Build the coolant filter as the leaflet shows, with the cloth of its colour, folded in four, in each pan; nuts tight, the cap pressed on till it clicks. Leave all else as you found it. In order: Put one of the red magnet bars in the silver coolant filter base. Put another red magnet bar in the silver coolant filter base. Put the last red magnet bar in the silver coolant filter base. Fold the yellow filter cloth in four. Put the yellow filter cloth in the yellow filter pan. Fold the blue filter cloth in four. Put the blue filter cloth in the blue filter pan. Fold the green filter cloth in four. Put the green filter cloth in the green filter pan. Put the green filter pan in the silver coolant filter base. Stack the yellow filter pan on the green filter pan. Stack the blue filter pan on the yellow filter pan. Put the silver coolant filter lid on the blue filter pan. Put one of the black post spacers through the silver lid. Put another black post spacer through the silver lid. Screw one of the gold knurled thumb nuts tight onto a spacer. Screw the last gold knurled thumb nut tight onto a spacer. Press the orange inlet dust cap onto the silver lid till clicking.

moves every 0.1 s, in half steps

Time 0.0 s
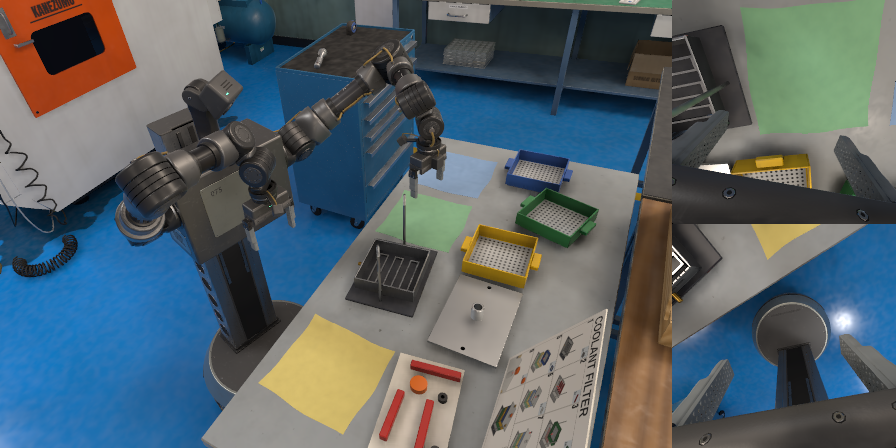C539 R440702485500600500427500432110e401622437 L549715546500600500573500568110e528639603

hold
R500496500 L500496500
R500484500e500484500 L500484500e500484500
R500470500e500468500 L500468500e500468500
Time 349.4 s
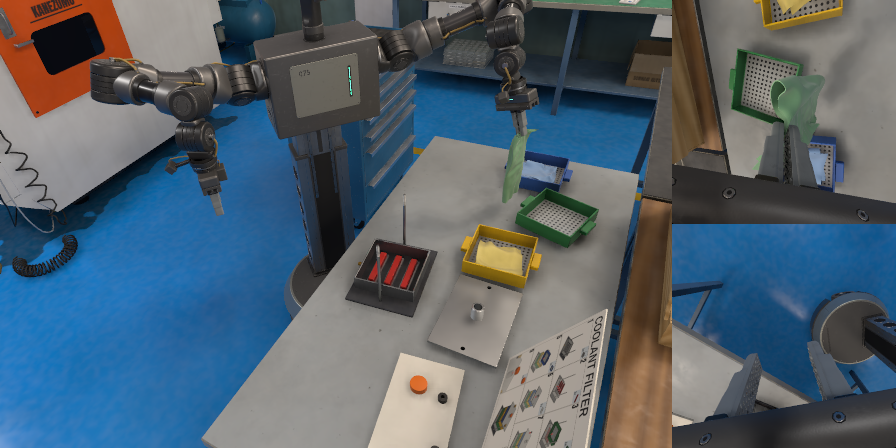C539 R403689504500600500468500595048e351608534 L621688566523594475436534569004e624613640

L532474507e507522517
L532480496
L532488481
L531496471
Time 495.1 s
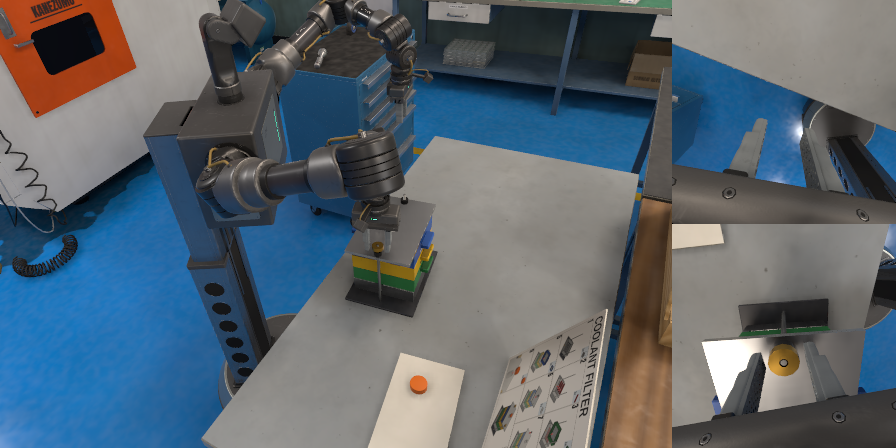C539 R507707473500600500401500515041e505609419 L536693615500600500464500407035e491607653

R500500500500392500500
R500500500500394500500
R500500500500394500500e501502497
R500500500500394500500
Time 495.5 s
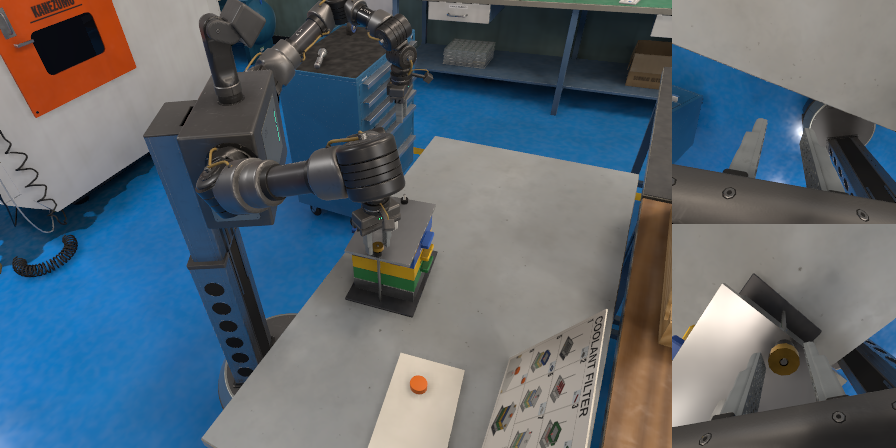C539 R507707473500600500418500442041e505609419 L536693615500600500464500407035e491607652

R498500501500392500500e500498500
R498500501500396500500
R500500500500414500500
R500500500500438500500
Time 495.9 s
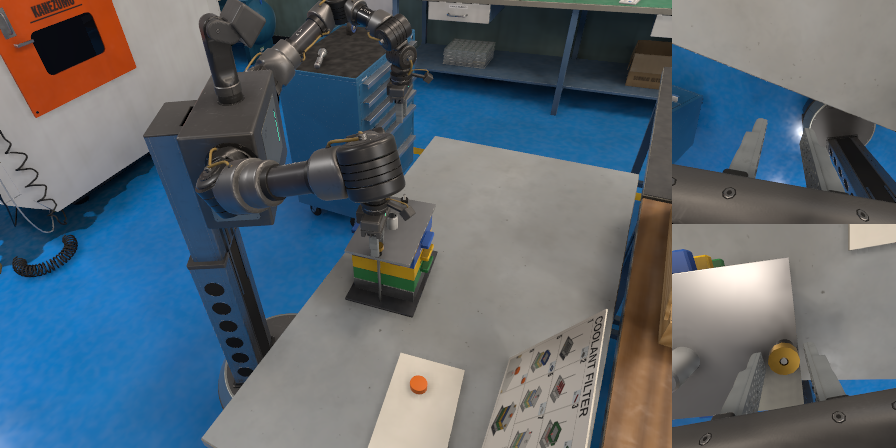C539 R507707473500600500476500403041e505610419 L536693615500600500464500407035e491607652

R499500498500466500500
R499500498
hold
hold
R500500500500500500460
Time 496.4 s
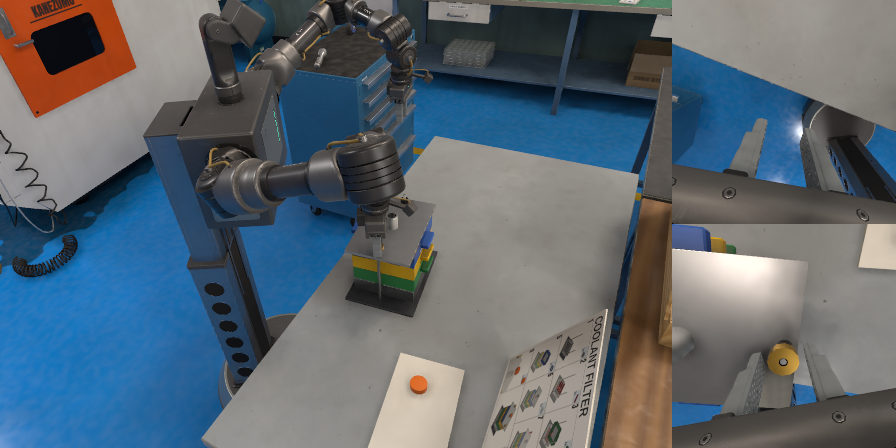C539 R507707473500600500491500400041e505610419 L536693615500600500464500407035e491607652

hold
hold
hold
hold
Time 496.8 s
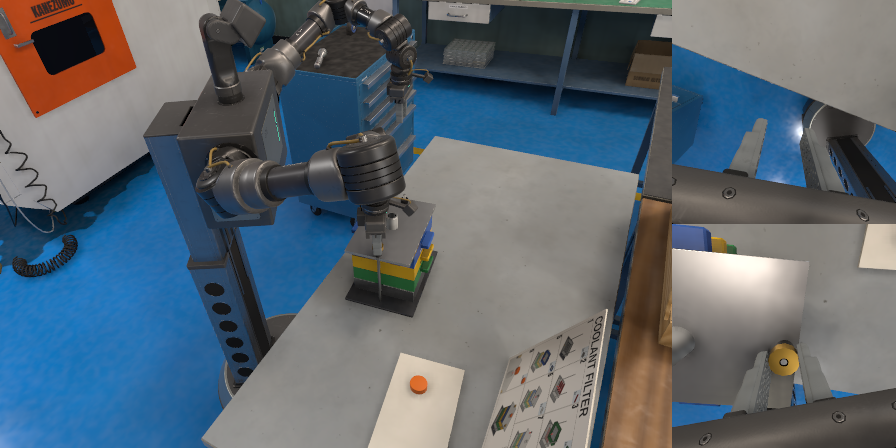C539 R507707473500600500491500400027e505610419 L536693615500600500464500407035e491607652

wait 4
R500502500500504500500
R500502500500522500500e501496502
R500502500500544500500
R500502500500572500500
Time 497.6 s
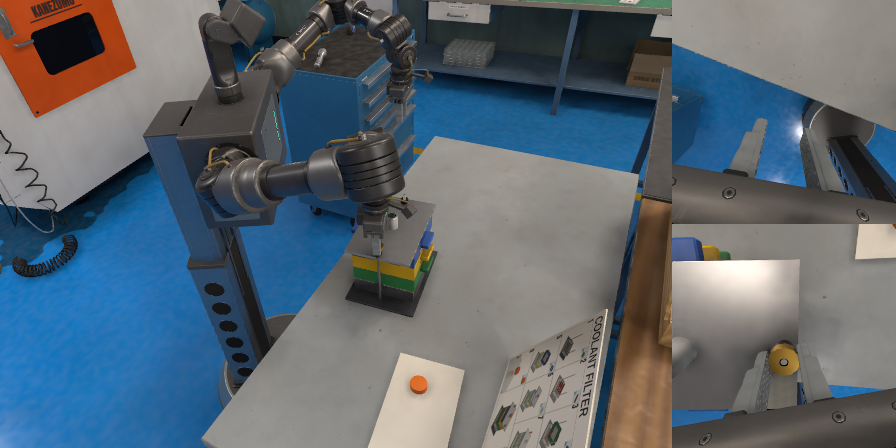C539 R507707473500600500481500402027e505610419 L536693615500600500464500407035e491607652

R500502500500594500500e501498502
R500502500500604500500
R500502500500608500500
R500502500500608500500e500496500
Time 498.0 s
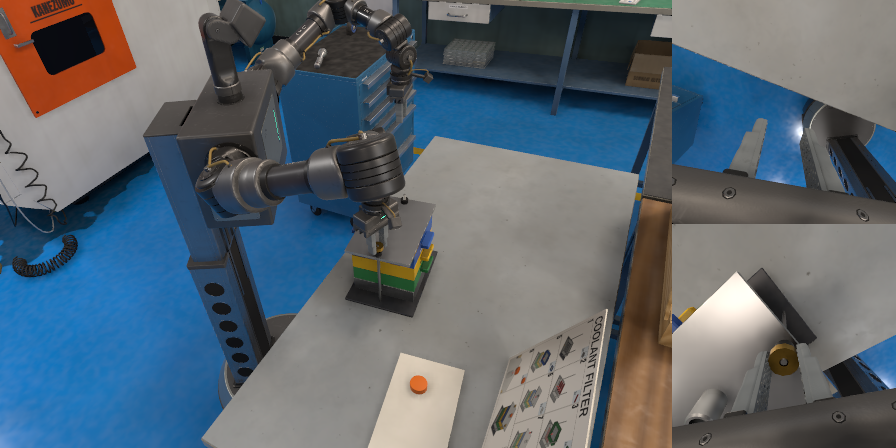C539 R507707473500600500419500442027e505610419 L536693615500600500464500407035e491607653

R500502500500608500500
R500502500500608500500
R499502498500604500500e499498496
R499502498500588500500
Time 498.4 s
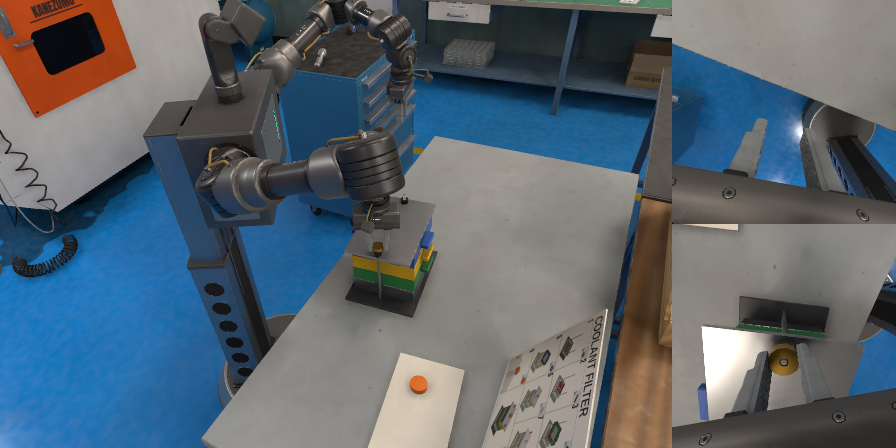C539 R507707473500600500401500514027e505609420 L536693615500600500464500407035e491607653

R499502498500562500500
R499500498500534500500
hold
hold
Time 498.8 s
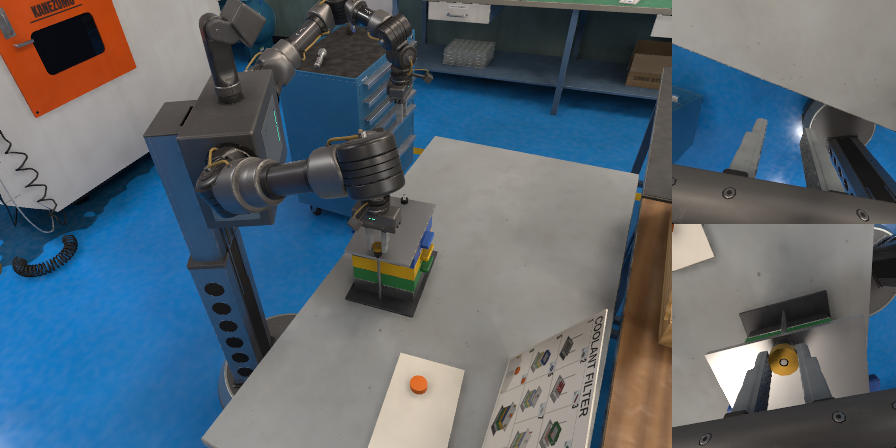C539 R507707473500600500409500542027e505609420 L536693615500600500464500407035e491607653

hold
R498500501500520500500
R498500501500542500500
R498500501500568500500e500498500
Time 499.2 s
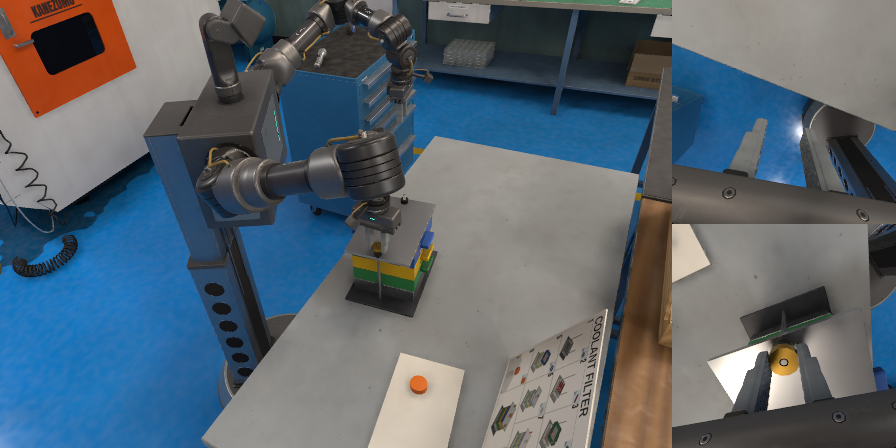C539 R507707473500600500416500555027e505609420 L536693615500600500464500407035e491607653

R498500501500584500500e498494501
R498500501500594500500
R498500501500598500500
R498500501500598500500e500496500
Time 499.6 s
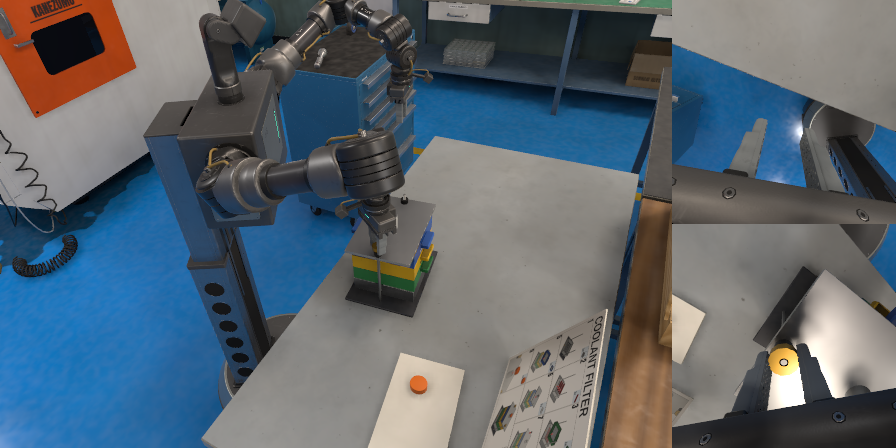C539 R508707473500600500466500594027e505609420 L536693615500600500464500407035e491607652

R498500501500594500500
R498500501500578500500
R498500501500558500500
R498500501500530500500
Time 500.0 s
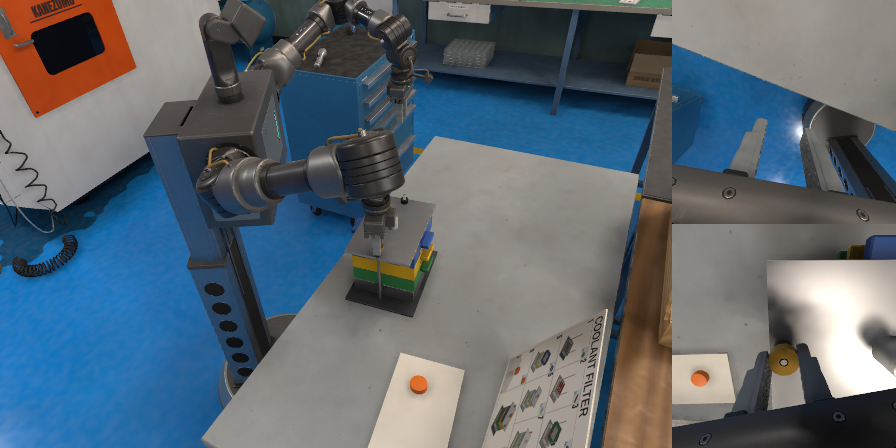C539 R508707473500600500522500598027e505608420 L536693615500600500464500407035e491607652

R498500501500510500500
hold
hold
R498500501500520500500e499494503
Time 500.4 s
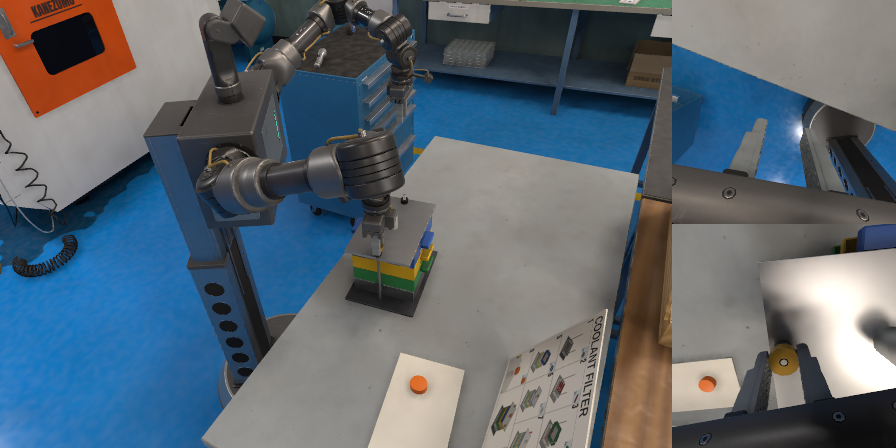C539 R508707473500600500526500596027e505608420 L536693615500600500464500407035e491607653

R498500501500542500500
R498500501500566500500
R498500501500584500500
R498500501500594500500e499496503
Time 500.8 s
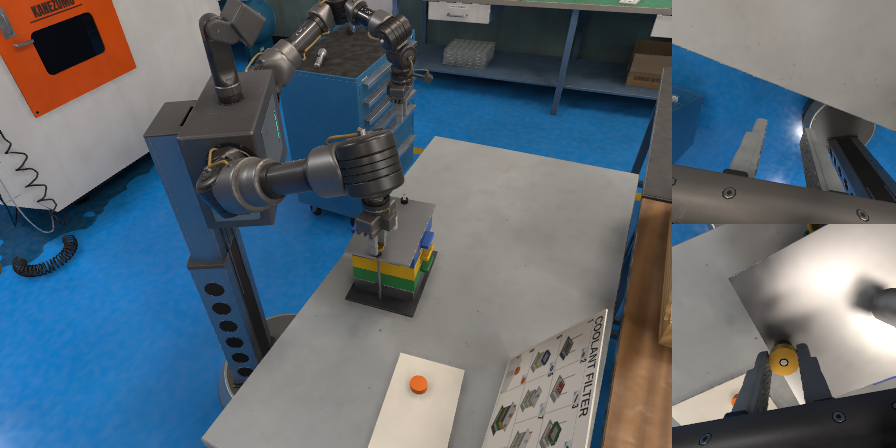C539 R508707473500600500565500576027e504608420 L536693615500600500464500407035e491607653

R498500501500594500500
R498500501500578500500
R498500501500558500500
R498500501500532500500
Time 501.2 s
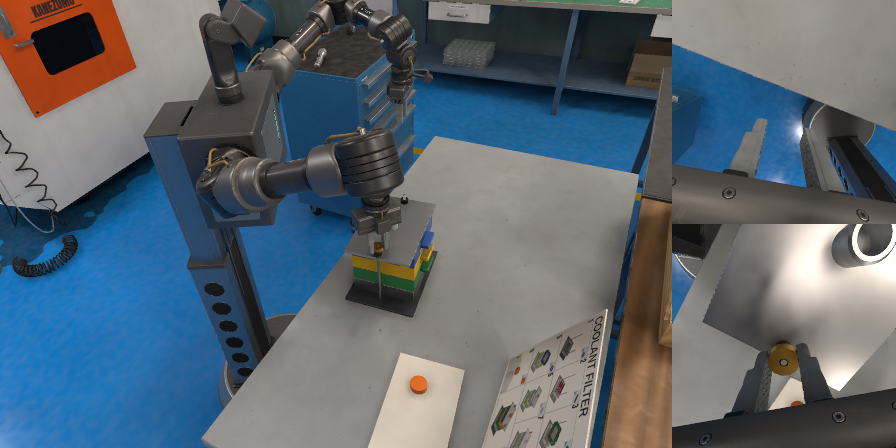C539 R507707473500600500595500531027e504608420 L536693615500600500464500407035e491607653

hold
hold
R498500501500518500500
R498500501500542500500e499494504
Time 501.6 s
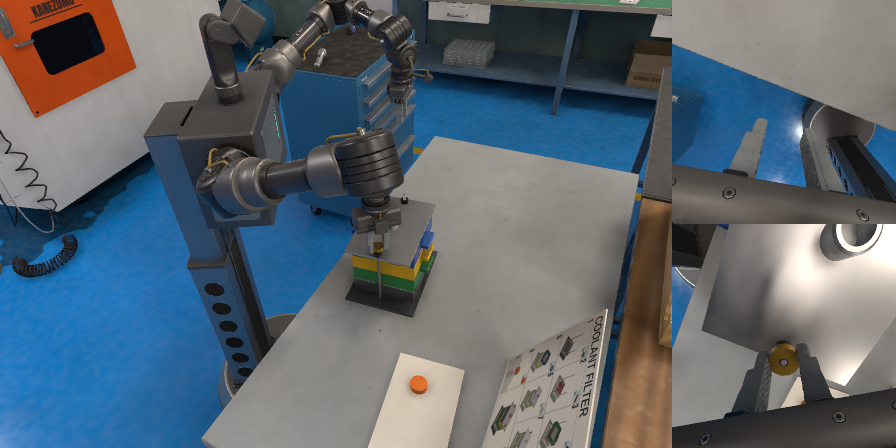C539 R507707473500600500598500521027e504608420 L536693615500600500464500407035e491607652

R498500501500568500500
R498500501500582500500
R500500500500574500500
R500500500500556500500
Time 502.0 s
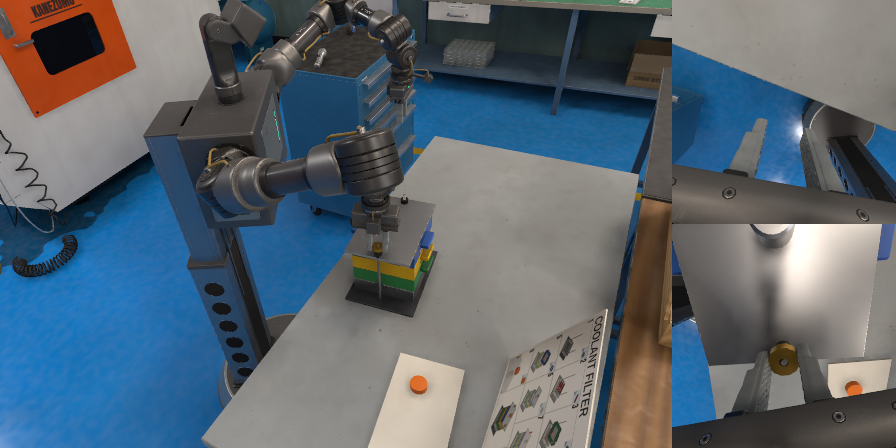C539 R507707473500600500596500471027e504607420 L536693615500600500464500407035e491607652

R500500500500532500500
hold
hold
hold
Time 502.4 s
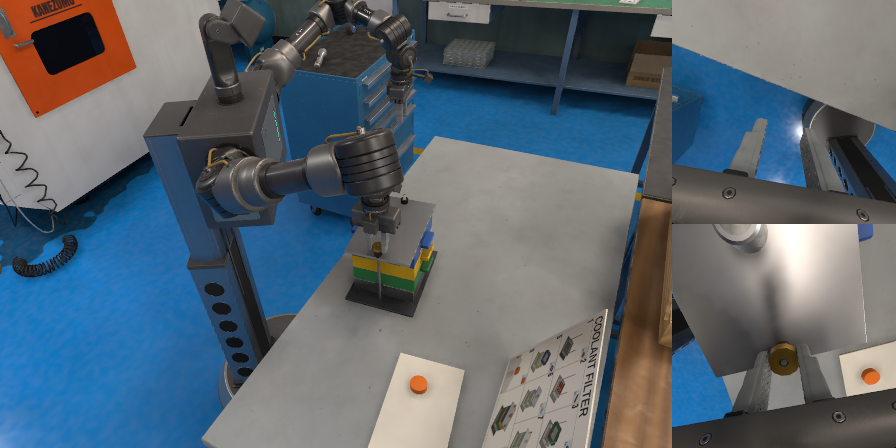C539 R507707473500600500590500457027e504607420 L536693615500600500464500407035e491607652

R500500500500518500500e500492506
R500500500500542500500
R500500500500568500500
R500500500500582500500
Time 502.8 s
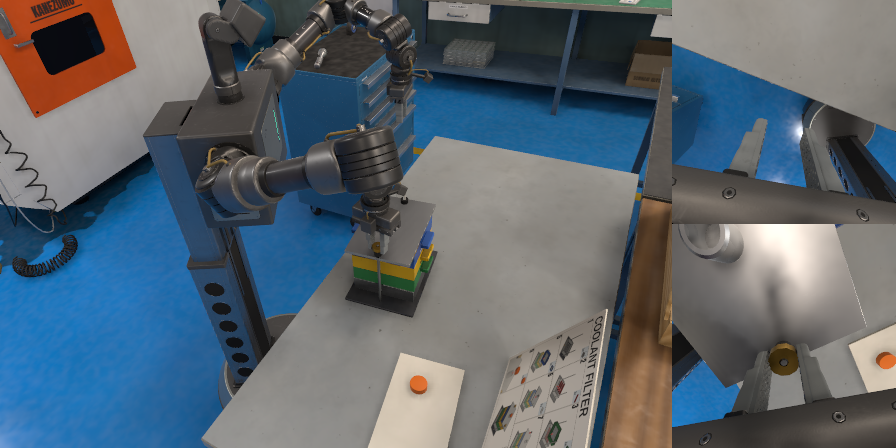C539 R507707473500600500576500435027e504606420 L536693615500600500464500407035e491607653

R500500500500576500500
R500500500500556500500
R500500500500530500500
R500500500500512500500
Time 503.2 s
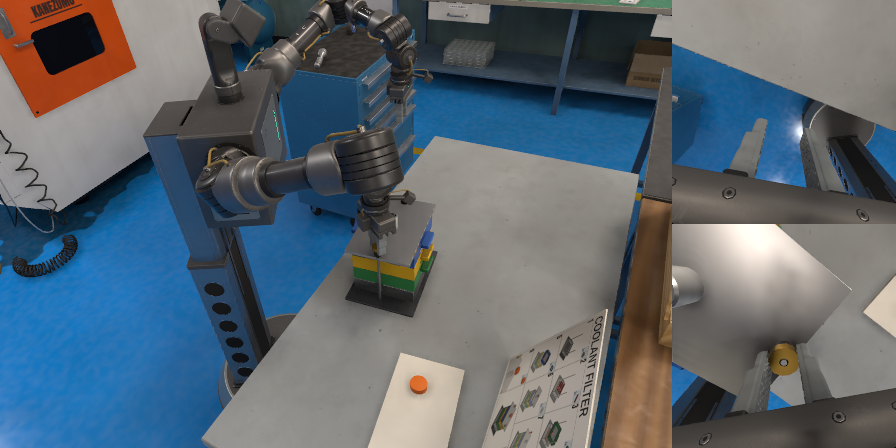C539 R507707473500600500544500410027e504607420 L536693615500600500464500407035e491607653

hold
hold
R500500500500498500514
R500502500
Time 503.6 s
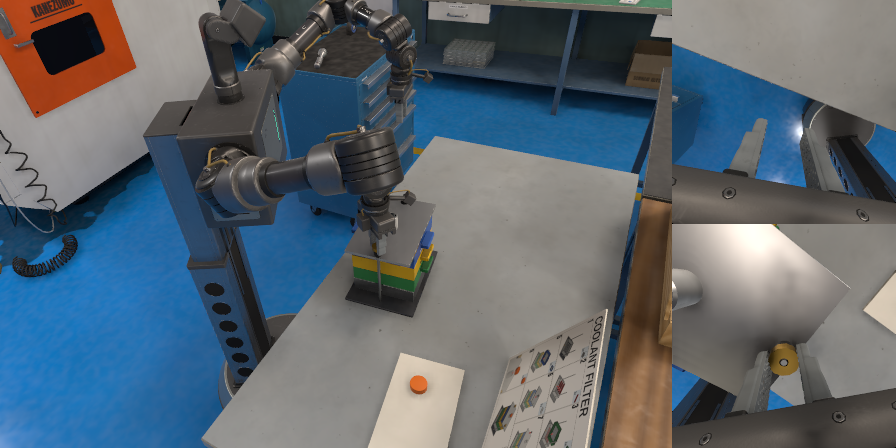C539 R507707473500600500542500409027e504607420 L536693615500600500464500407035e491607653

R500502500500500500500
hold
hold
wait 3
R500498500500496500500
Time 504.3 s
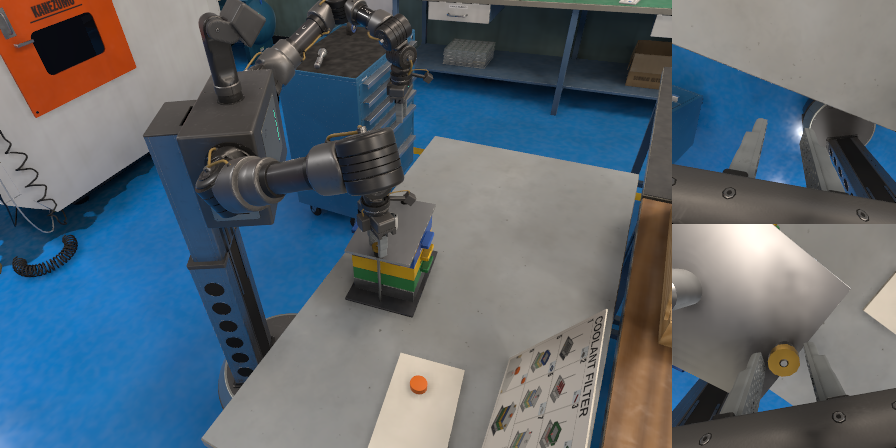C539 R507708473500600500542500409041e504607420 L536693615500600500464500407035e491607653

R500498500500478500500e497492505
R500498500500454500500
R498498501500426500500
R498500501500404500500
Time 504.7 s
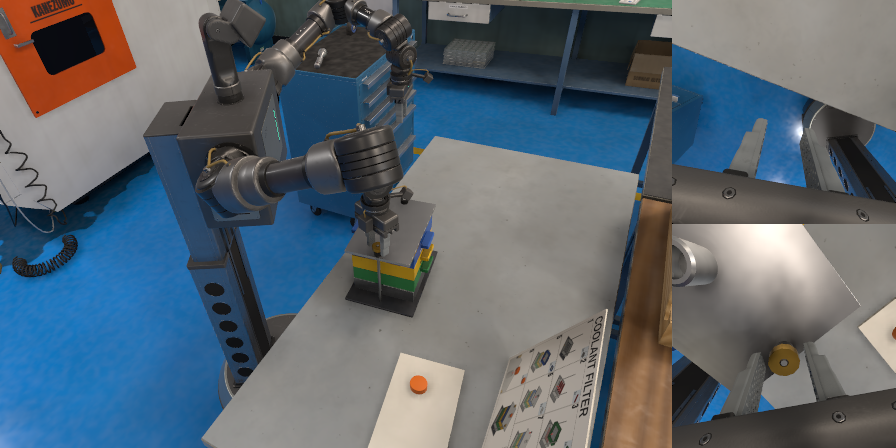C539 R507707473500600500568500426041e504606420 L536693615500600500464500407035e491607653

R499500498500394500500e499502498
R499500498500390500500
R500500500500390500500
R500500500500390500500e501500502
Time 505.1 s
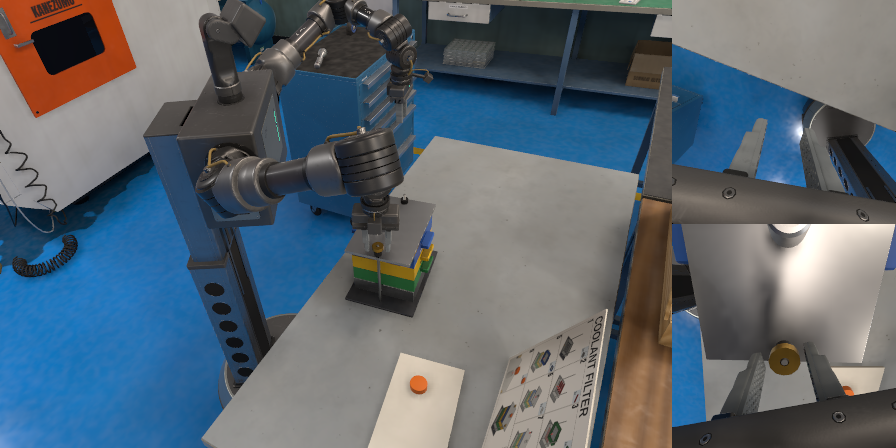C539 R507707473500600500600500495041e504607420 L536693615500600500464500407035e491607653

R500500500500392500500
R500500500499390498500
R500500500499392498500
R500500500500390500500e500500500
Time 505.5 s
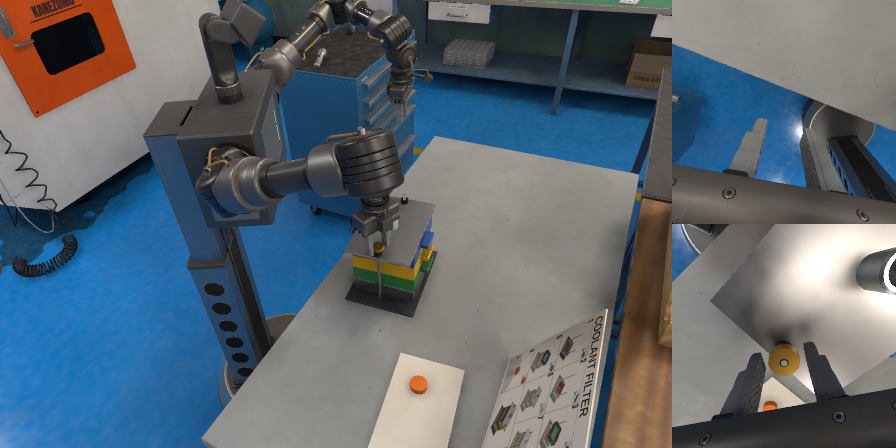C539 R507707473500600500575500566041e505608420 L536693615500600500464500407035e491607653

R500500500500390500500
R500500500500392500500
R498500501500392500500e500500500
R500500500500390500500
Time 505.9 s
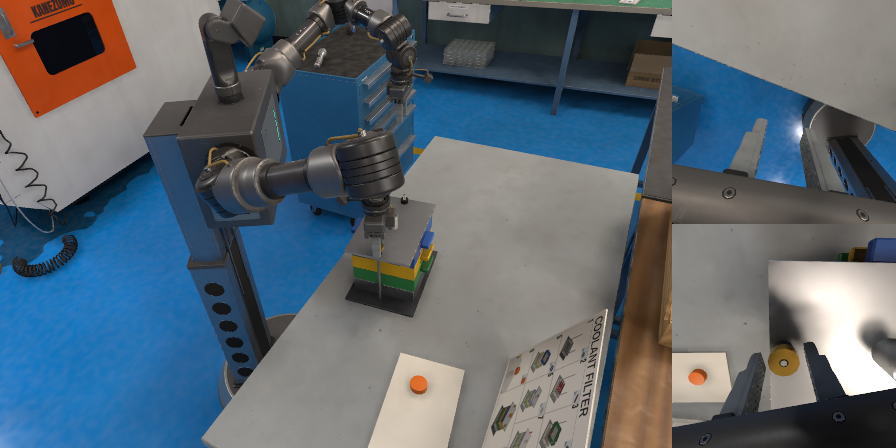C539 R507707473500600500515500599041e505608420 L536693615500600500464500407035e491607653

R500498500500390500500
R499500498500392500500
R499500498500392500500e500500500
R500500500500390500500
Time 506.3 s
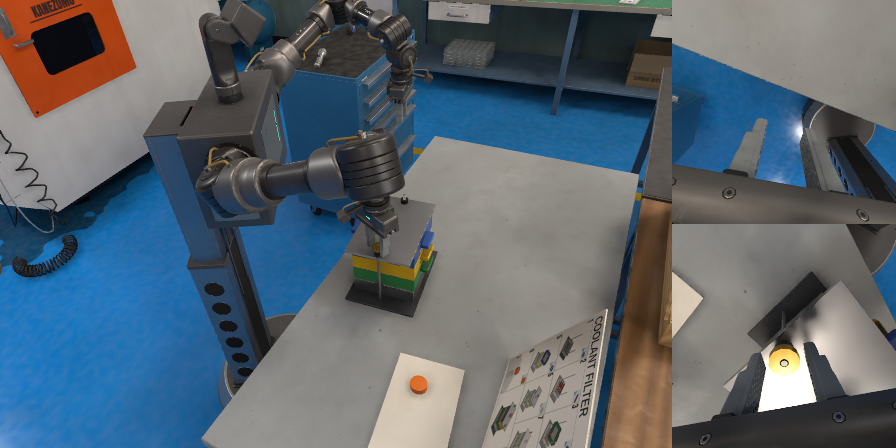C539 R507707473500600500441500581041e505609419 L536693615500600500464500407035e491607653

R500498500500392500500
R498500501500392500500e500500500
R500500500500390500500
R500500500500394500500
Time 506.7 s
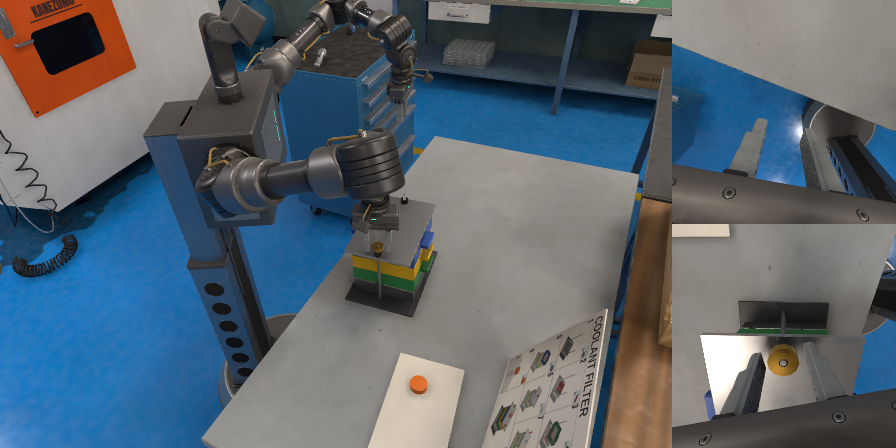C539 R507707473500600500401500515041e505609420 L536693615500600500464500407035e491607653

R500500500500414500500
R500500500500436500500e499498498
R500500500500464500500
hold
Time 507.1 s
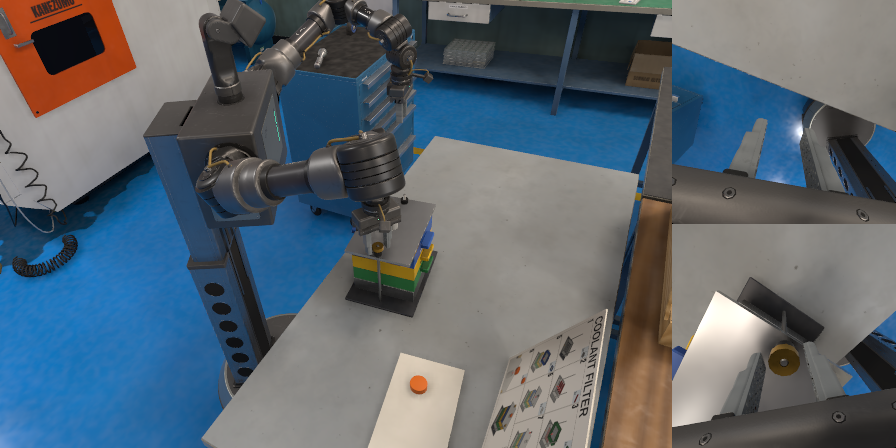C539 R507707473500600500409500458041e505609419 L536693615500600500464500407035e491607653

hold
hold
R499500498500500500460
hold
hold
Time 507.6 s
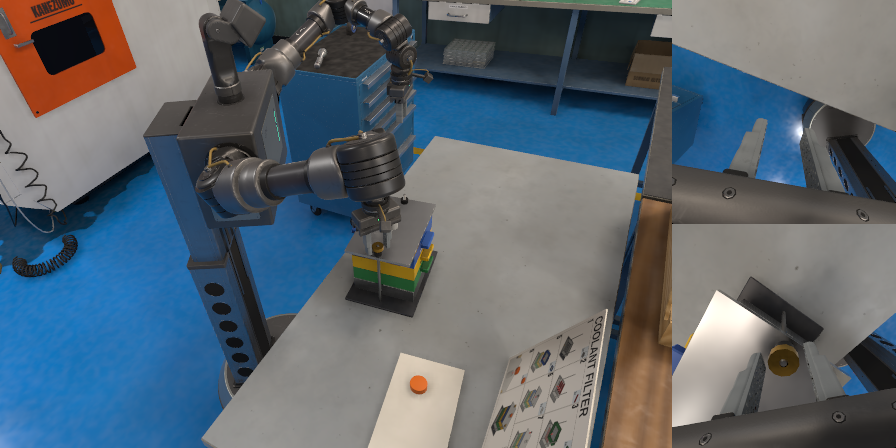C539 R507707473500600500409500458034e505609419 L536693615500600500464500407035e491607653

hold
hold
R498500501
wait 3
R498500501500502500500
R498500501500514500500
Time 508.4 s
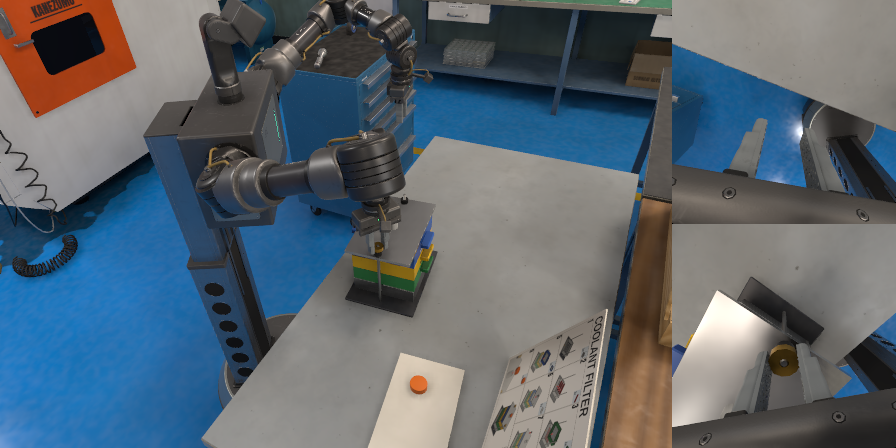C539 R508707473500600500409500458027e505609419 L536693615500600500464500407035e491607653

R498500501500528500500
R498500501500544500500
R498500501500556500500
R498500501500564500500e499496498
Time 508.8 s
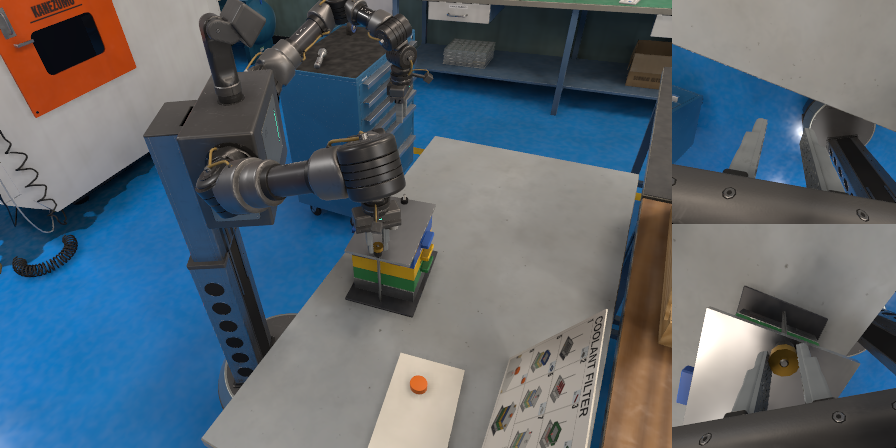C539 R507707473500600500401500486027e505609419 L536693615500600500464500407035e491607653

R498500501500562500500
R498500501500552500500
R498500501500538500500
R498500501500520500500
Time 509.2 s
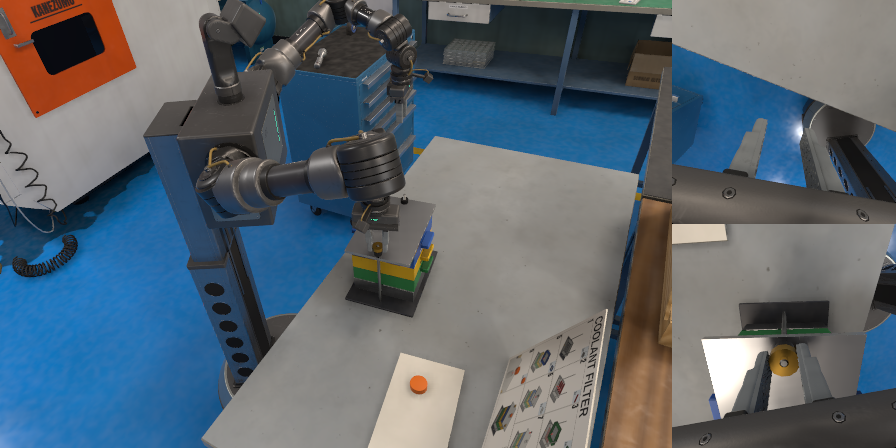C539 R507707473500600500402500520027e505609419 L536693615500600500464500407035e491607653

hold
R498500501500502500500
hold
hold
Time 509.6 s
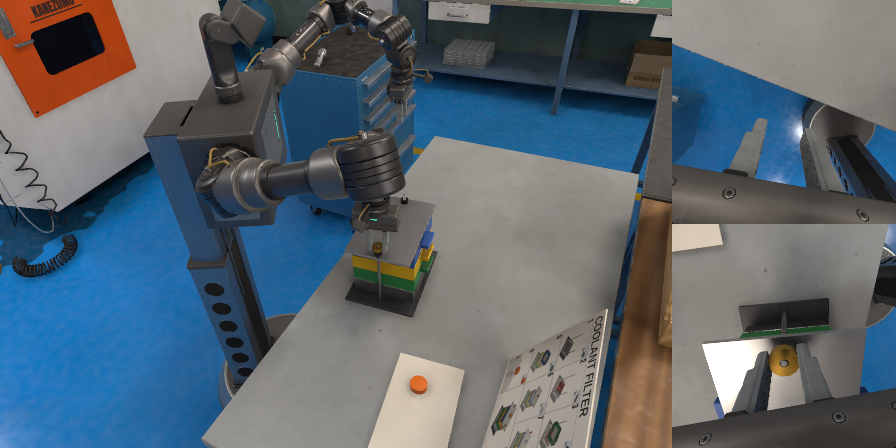C539 R507707473500600500404500527027e505609419 L536693615500600500464500407035e491607653

R498500501500514500500
R498500501500530500500e498494501
R500500500500550500500
R500500500500562500500
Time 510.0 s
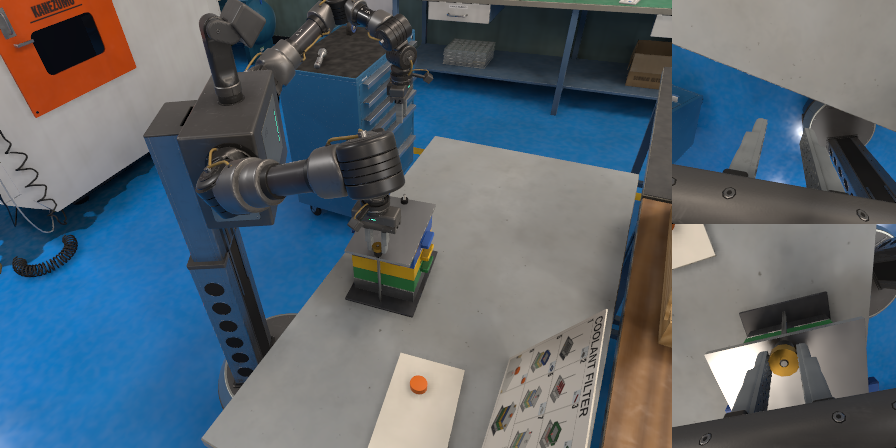C539 R507707473500600500411500545027e505609420 L536693615500600500464500407035e491607652

R500500500500556500500
R500500500500542500500
R500500500500522500500
R500500500500508500500
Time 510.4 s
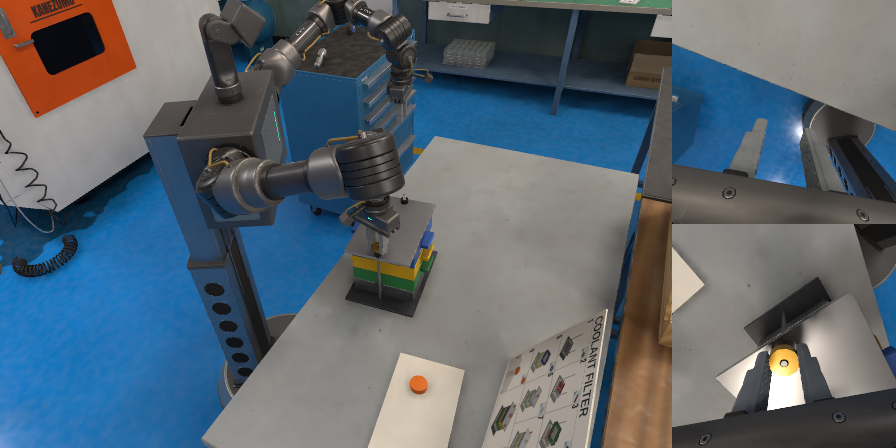C539 R507707473500600500429500570027e505609419 L536693615500600500464500407035e491607652

hold
hold
R500500500500512500500
R500500500500526500500
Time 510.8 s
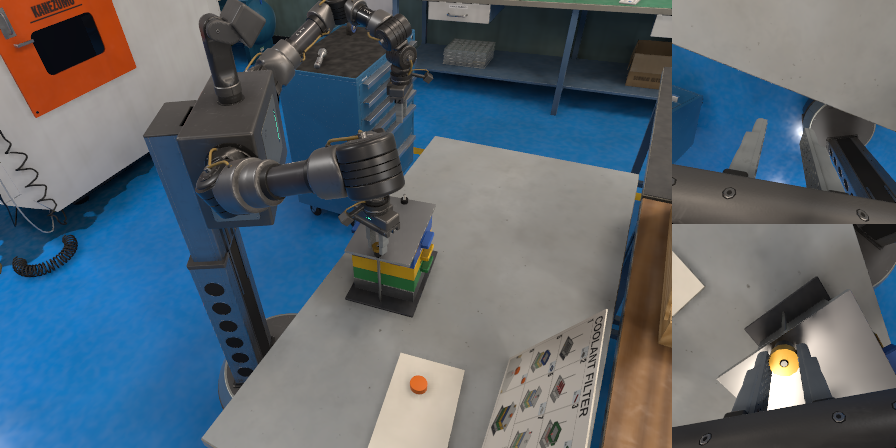C539 R507707473500600500432500573027e505609419 L536693615500600500464500407035e491607652

R500500500500542500500e499494503
R500500500500552500500
R500500500500546500500
R500500500500534500500
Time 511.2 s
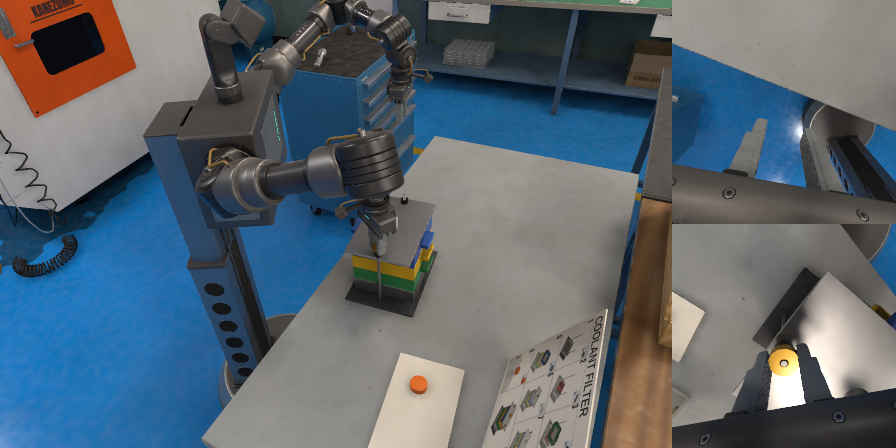C539 R507707473500600500458500591027e505608420 L536693615500600500464500407035e491607652

R500500500500520500500
hold
hold
R500500500500512500500
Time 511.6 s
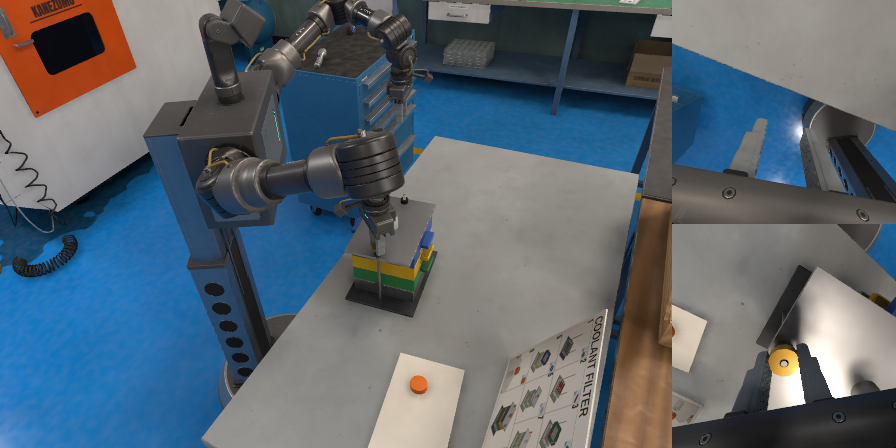C539 R507707473500600500466500594027e505609420 L536693615500600500464500407035e491607652

R500500500500526500500
R500500500500542500500
R500500500500552500500e500496500
R500500500500546500500
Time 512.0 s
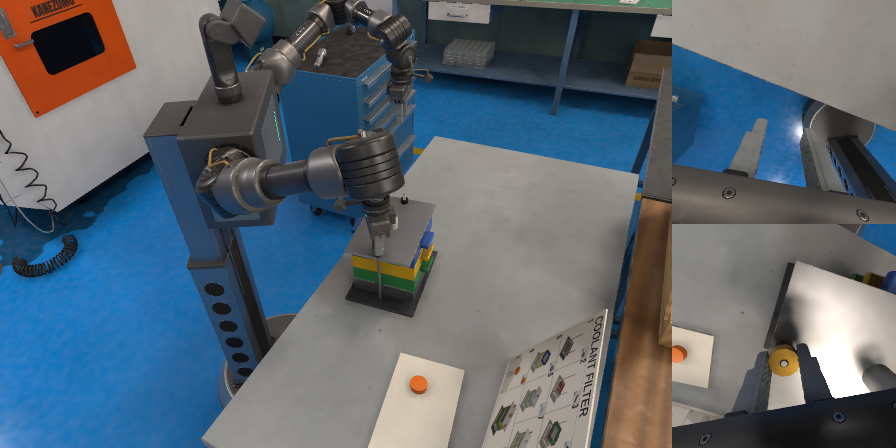C539 R507707473500600500493500600027e505609420 L536693615500600500464500407035e491607652

R500500500500534500500
R500500500500520500500
hold
hold
